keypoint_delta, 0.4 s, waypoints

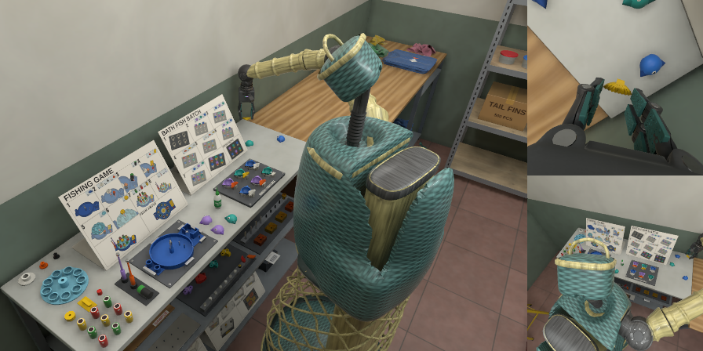R -59 1058 1894, 0 100 1, -100 0 -7, 47. Camera 1137, 2 61 79, 100 -3 0

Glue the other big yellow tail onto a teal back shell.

R523487432480501532520501464
